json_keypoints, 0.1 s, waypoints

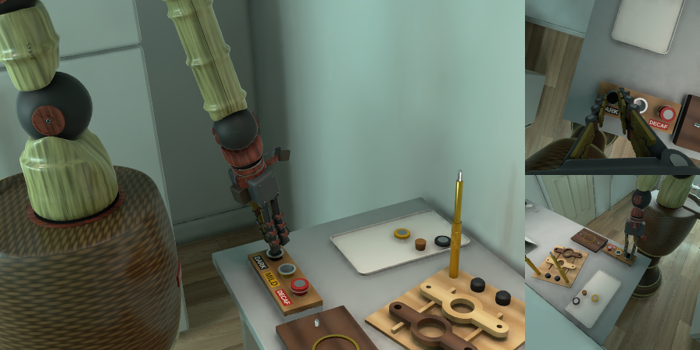R 396 57 843, 19 15 -97, 59 -81 -1, 22. Camera 366 -1098 1584, 2 89 -46, 100 -6 -8
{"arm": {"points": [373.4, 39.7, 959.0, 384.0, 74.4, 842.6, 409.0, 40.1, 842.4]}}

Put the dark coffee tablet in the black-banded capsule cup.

{"arm": {"points": [373.4, 40.5, 954.0, 384.3, 74.7, 837.7, 408.5, 41.5, 837.4]}}
